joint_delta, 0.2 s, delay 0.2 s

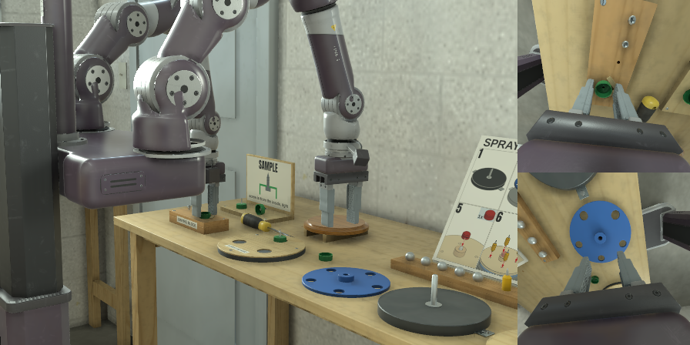R joints 8 30 21 110 0 18 -90, 402 -237 128, 0 0 -100, -99 14 0, 48. L joints 13 43 25 100 0 12 -102, 409 270 48, -1 0 -100, 100 1 -1, 37. Torso joints 824. Base. Camera -526 -1237 447, 58 80 -17, 81 -59 1

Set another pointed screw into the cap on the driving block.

R499500500500500500501500 L501497498501500504499505 B500500500
